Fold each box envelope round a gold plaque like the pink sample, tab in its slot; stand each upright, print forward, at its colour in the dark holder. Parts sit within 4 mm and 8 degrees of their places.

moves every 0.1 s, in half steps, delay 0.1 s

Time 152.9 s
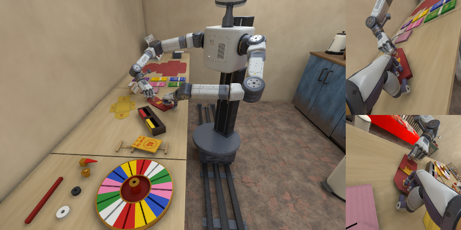C532 R457630509508599490565487425018t517524606i517571608m506543574r490540566l479539560e467562599 L493630476483597519563525427012t517472606i517434608m506457574r490460566l478461560e592583427

R506514487523496517500e492472467
R508514484528496522500
R507512488527498524500
R506510490518500516500
R507510493
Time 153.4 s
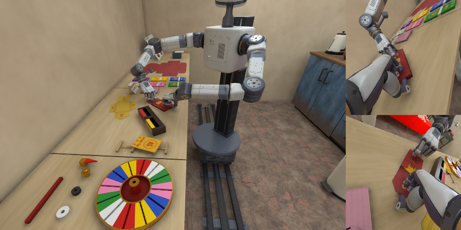C532 R458632507494600507567509426017t517523606i518568606m506543574r490540566l479539560e466556592 L493630476483597519563525427012t517472607i517434608m506457574r490460566l478461560e592583427

R507510493499500497500 Li498495503
R505512492493500493500i498506503
R504512493489500488500
R503512495487500487500i498507504
R503512495485500486500i498507504
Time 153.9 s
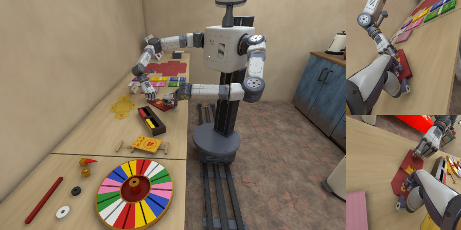C532 R460632505496600505567507426017t517523606i517567606m506543574r490540566l479539560e466557592 L493630476483597519563525427012t517472606i517434607m506457574r490460566l478461560e592583427

R502512497487500487500 Lt500499500i498496504
Rt501500501i499506503
R500512500i499505502
R500504500511500509500
R498496503520500517500e493462481 Lt500499499
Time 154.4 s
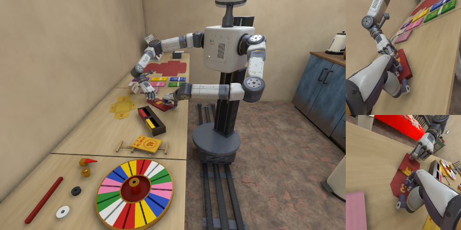C532 R460632505503600497567496426018t517524606i517571608m506543574r490540566l479539560e467560594 L493630476483597519563525427012t517472607i517434607m506457574r490460566l478461560e592583427

R493494507510498506500i499503501
R486494515492500490500i500501501
R481498516479500480500t499500500i500497499
R483504515477500481500i501496498
R490506508485500486500 Lt500500501
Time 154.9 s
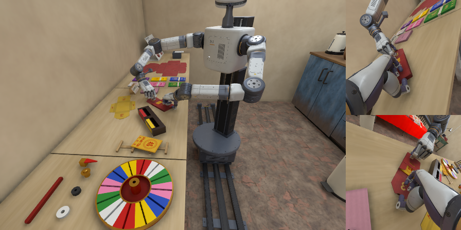C532 R458630507505600496567494426019t517524607i516573609m506543574r490540566l479539560e467560596 L493630476483597519563525427012t517472606i517434607m506457574r490460566l478461560e593583427

R493504503
R497502498498500499500i500499500
hold
hold
R500506500498500499500 Li498496504
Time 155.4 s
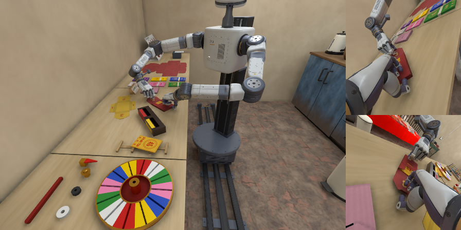C532 R458630508509599491567487427018t516524607i517570608m506543574r490540566l479539560e467562597 L493630476483597519563525427012t517472607i517434607m506457574r490460566l478461560e592583427

R502510497496500495500 Lt500499499
R505510492
R507506488
R506500490497500498500t501499500
R505494492494500494500
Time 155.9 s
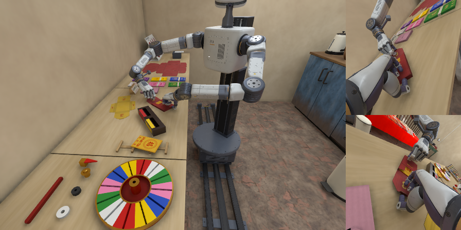C532 R459631506511599489567484427018t516524606i517570608m506543574r490540566l479539560e467563597 L493630476483597519563525427012t517472606i517434608m506457574r490460566l478461560e592583427

R504486493494500494500
R503480492496500495500 Li498497505
R505476489495500497500
R510478485495500497500
R513478480498500496500e499488494
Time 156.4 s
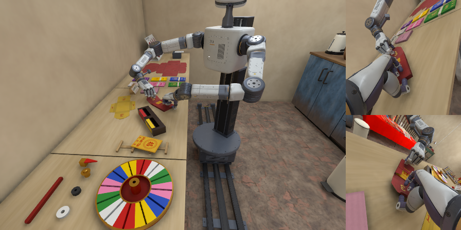C532 R461627504514598484566479428019t517523607i517570608m506543574r490540566l479539560e467563597 L493630476483597519563525427012t517472606i517434608m506457574r490460566l478461560e592583427

R516480475498500496500e497488489
R519482469498500496500 Li499496503
R521486466496500495500
R521482466493500493500t499501500
R522480469489500491500 Lt501500500
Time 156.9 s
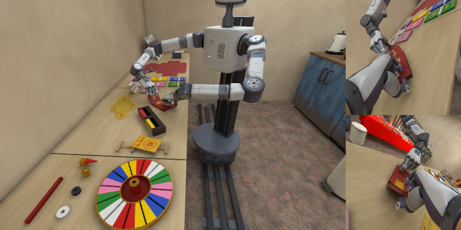C532 R466621497518597481565474429019t517523607i517570608m506544574r490540566l479539560e467562594 L493630476483597519563525427011t517472606i517434608m506457574r490460566l478461560e592583427

R521478471480500483500
R522480469472502473500e512552500
R524484470465500466500e521576501 Lt500500501
R525488471463500465500t500502499e526588495
R522502472469500471500e531584489
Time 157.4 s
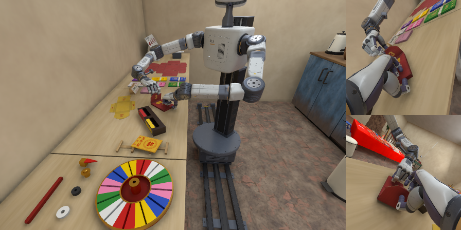C532 R472616490533587464558451435019t516523607i517570608m506544574r490540566l479539560e469571594 L493630476483597519563525427012t518472606i517434608m506457574r490460566l478461560e592583427

R521514473476502478500e528572485
R517522477485500486500e523554482
R510524485491500492500e518540486 Lt499500500
R498524499e516528493
R489524510502500501500e512520500 Lt499500499
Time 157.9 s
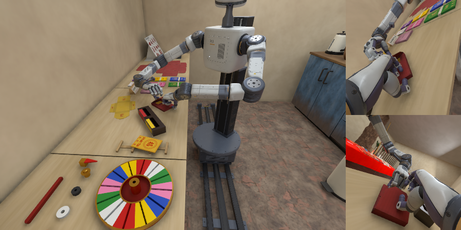C532 R478618483547571448548430447017t517525606i517570608m506544574r490540566l479539560e476589590 L493630476483597519563525427012t518472607i517434608m506457574r490460566l478461560e592583427

R482526517507500504500t500499501e504508505 Li499496503
R482524517509500508500e499498506
R482526517513500513500t500497501
R484526514518500516500
R485520512523500519500t501496501 Li499497503
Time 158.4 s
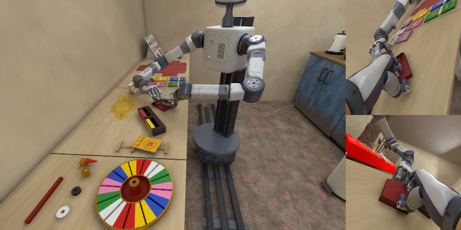C532 R474623488542578454553438442015t517526606i517570608m506544574r490540566l479539560e476588592 L493630476483597519563525427012t517472606i517433608m506457574r490460566l478461560e592583427

R488518511527500524500t501495502
R488518511533500530500
R485520512535500531500t500496501
R485520512523500519500t500499500e487468499
R485520512506500506500t500501500
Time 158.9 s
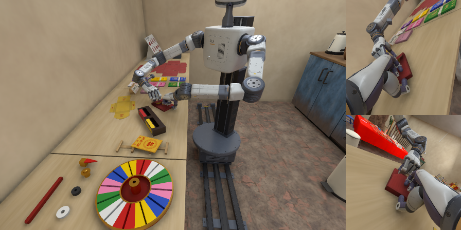C532 R471628492522595476563467430020t517521607i517570608m506544574r490540566l479539560e471579592 L493630476483597519563525427012t517472606i517433607m506457574r490460566l478461560e592583427

R491516506497500498500t500502500
R497512501498500496500i500499500
R503510495498500496500t499501499
R505510492498500496500
R506508490i500499500 Li499498504
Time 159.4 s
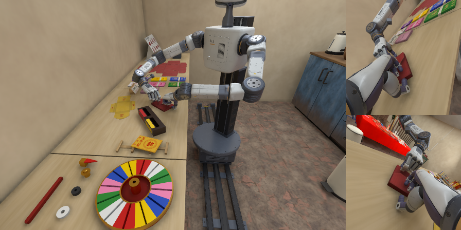C532 R470629493522594475563467430019t517523607i517570607m506544574r490540566l479539560e472579592 L493630476483597519563525427012t517472606i517433607m506457574r490460566l478461560e592583427

R508506491 L500514500
R508504491502500501500t500502500 L501512498499498497500
R508502491503500502500 L504510498498496499500
R505502492503500502500i500501501 L504508498
R504502493503500502500 L501506498
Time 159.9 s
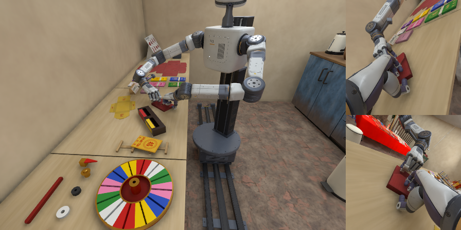C532 R471629491521595476563468429017t516524606i517569606m506544574r490540566l479539560e471579591 L493630476483597519564525428012t517472606i517433608m506457574r490460566l478461560e593583427

Rt500499500i499502502 L501506498501500498500i499499502
R501502498502498501500 Li499499501
Ri499503502
Ri499503502 Li499500500
Li500501500
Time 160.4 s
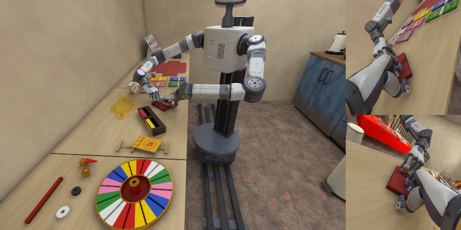C532 R471629491520596478564471429017t516524606i517569607m506544574r490540566l479539560e471578591 L494630476483597519565525428013t517472606i517432609m506457574r490460566l478461560e594583426

Ri499503502
R498504499498500499500 Li500501500
Ri499503502 Lt501500500i500502499
R497504501500500500500i499503502
R498504499505500503500
R499506497509500508500 L500504500
R502508497511500509500 Li500502499
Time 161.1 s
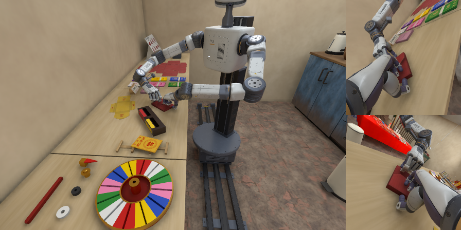C532 R471629491520596479564471429018t516524606i517571608m506544574r490540566l479539560e471578591 L494630476483597519565525428013t518472606i517433608m506457574r490460566l478461560e593583426

R501508498511500509500
R501510498511500509500
R501512498509500508500 Li500502500
R501512498507500507500
Ri499501502
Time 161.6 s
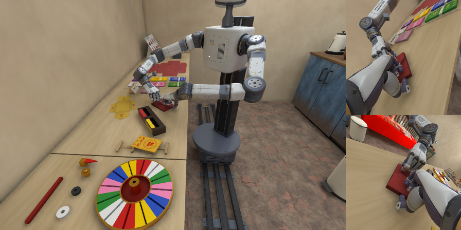C532 R471629491513598486566481427018t516524606i517571607m506544574r490540566l479539560e470575589 L494630476483597519565525428012t518472606i517434607m506457574r490460566l478461560e593583426

hold
hold
R499510502492500490500i499501503
R497508501481500481500
R496506502478500479500
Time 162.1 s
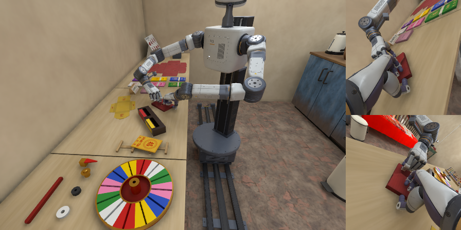C532 R471629491513598486566481427018t517524606i517570607m506544574r490540566l479539560e470575589 L494630476483597519565525428012t518472606i517434608m506457574r490460566l478461560e593583426

R497504501482500484500e508520510
R498502499487500490500
hold
R500502500
R500502500i500500499
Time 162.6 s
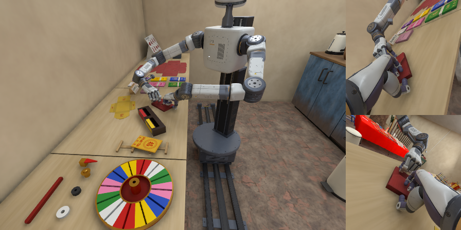C532 R471629491525593473562463431019t517524606i516571610m506544574r490540566l479539560e472580592 L494630476483597519565525428011t518472606i517435607m506457574r490460566l478461560e593583426

Ri500499499 Li500500501
hold
Ri500499499
Li499500501
R501504498507500504500t501500500i500499499 L498506499498500499500
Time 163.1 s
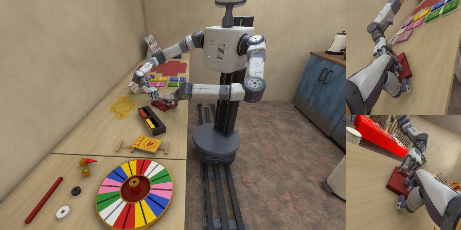C532 R471629491525593473563463431018t516524606i517571609m506544574r490540566l479539560e472580592 L494630476483597519565525428012t518472606i518434608m506457574r490460566l478461560e593583426

R502504497514500511500 L498508499
R503506495517500515500 L499510497
R503506495515500514500 L499512497i499499501
R503506495513500510500
R503508495509500508500
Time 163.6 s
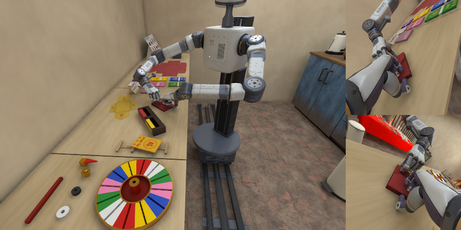C532 R471629490516597483565477428018t517524606i517569606m506544574r490540566l479539560e470576589 L494630476483597519565525428012t518472606i517434607m506457574r490460566l478461560e593583427

R505510496507500507500
R505510496506500506500i499502503 Li499499502
R505510496505500503500t499500500i499503503
R504510498505498503500i499505504 Li499499503
Ri499506505
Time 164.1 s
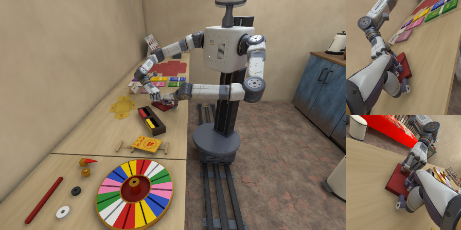C532 R472629490511599487566483427016t517523606i518566605m506543574r490540566l479539560e470575588 L494630476483597519565525428012t518472606i518434607m506457574r490460566l478461560e593583427

Ri499507505
Ri498508505 Li499498503
Ri498508505
R504512498i498509506
Ri498510506
Ri498511506
R501512498499500497500i498511506 Li499497503
R500508500492500490500i498512506
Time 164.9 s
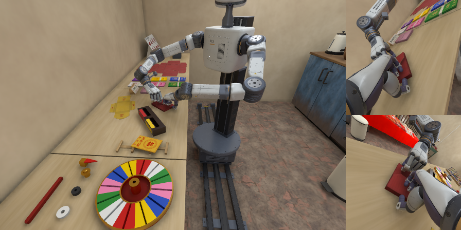C532 R472629490510599488566484427017t516524606i517568606m506543574r490540566l479539560e470574588 L494630476483597519565525428011t518472606i518435607m506457574r490460566l478461560e593583427

R496506502487500487500
R493506507485500486500i498510504
R489506510487500490500 Li499497504
R487508513i499503501
R486508510503500502500i500499500e497488505
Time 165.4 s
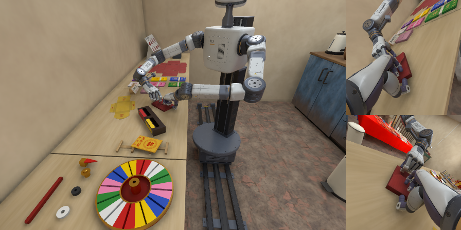C532 R471628491520596478564470429023t516524606i515579612m506543574r490540566l479539560e471579592 L494630476483597519565525428012t518472606i518434607m506457574r490460566l478461560e593583426

R489510507511500509500i500495499e494480499
R491510504514500511500i501493498
R493510503514502511500i501492498
R492508505511502509500i501491497
R493508507507500507500i501492498
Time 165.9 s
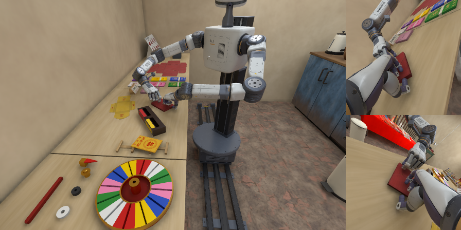C532 R469629493514598485566480427022t516524606i516577610m506543574r490540566l479539560e470575591 L494630476483597519565525428012t518472606i517434608m506457574r490460566l478461560e593583427

R493508507i501493498
R491508506503500502500i501495499
R491508506503500502500 Li498497503
R492506505
R495506504502500501500i500499501
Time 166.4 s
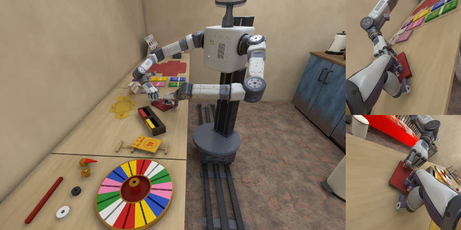C532 R468630494510599489566485427017t516524606i517568606m506543574r490540566l479539560e470574591 L494630476483597519565525428012t518472606i517434608m506457574r490460566l478461560e593583427

R496506502502500501500
R496506502
Ri499500502 Li499497502
Ri499501502
hold
R497506501498500496500
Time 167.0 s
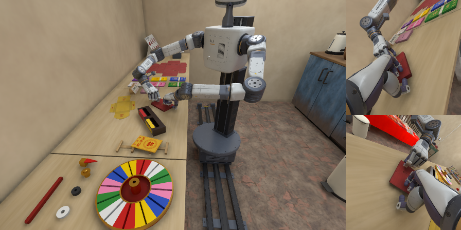C532 R468629495509599489566486427017t516524606i517568607m506543574r490540566l479539560e469573591 L494630476483597519565525428012t518472606i517434608m506457574r490460566l478461560e593583427

R496506500493500493500i499501502
R498504499489500491500i499502502
R498502499487500490500
R499502497490500489500
R499502497492500490500
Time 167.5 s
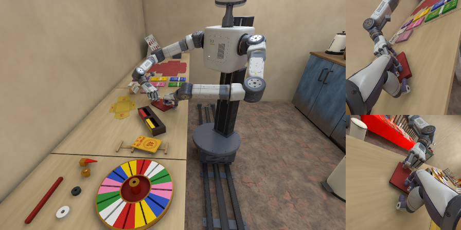C532 R468629495516597482565476428018t516524606i517570609m506543574r490540566l479539560e470576592 L494630476483597519565525428012t518472606i517434607m506457574r490460566l478461560e593583427

Ri500502500
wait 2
Ri500499499
Li499497503
R500502496
R505502492498500499500
R507502488 Li498497504
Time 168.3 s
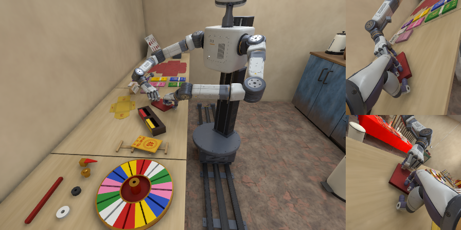C532 R468629494519596480565472429018t516524606i517570608m506543574r490540566l479539560e471578592 L494630476483597519565525428012t518472606i517434607m506457574r490460566l478461560e593583427

R509502489498500499500
R507502488
R506502490
R505502492
R504502493
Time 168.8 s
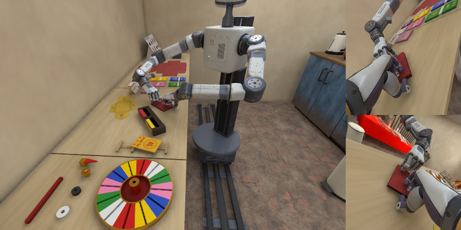C532 R470629492519596479564471429018t516524606i517570608m506543574r490540566l479539560e471578591 L494630476483597519565525428012t518472606i517434608m506457574r490460566l478461560e593583427

R503502495
Rt501500500
R502500497
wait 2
R500502496
R503502495499500497500t500501500
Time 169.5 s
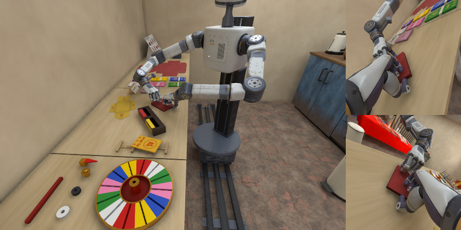C532 R471629491519596479564471429019t517523606i517570608m506543574r490540566l479539560e471579591 L494630476483597519565525428012t518472606i517434608m506457574r490460566l478461560e593583427

R503502495
R504502493498500499500t500502500
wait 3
Rt500503499
R506502494499500497500t500504499
hold
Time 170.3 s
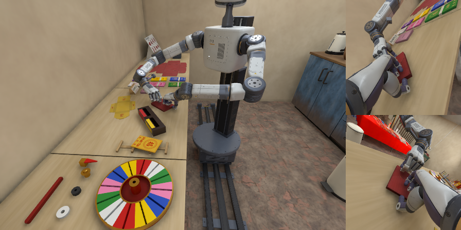C532 R471629490520595478564470429020t517522607i517570608m506543574r490540566l479539560e471579590 L494630476483597519565525428012t518472606i517434608m506457574r490460566l478461560e593583426

R507502493t501504499
Li498495503
Rt501505499
Rt502505499
hold
Rt502506499 Li498494503
R502502497
R498500503497500498500 Li498494504
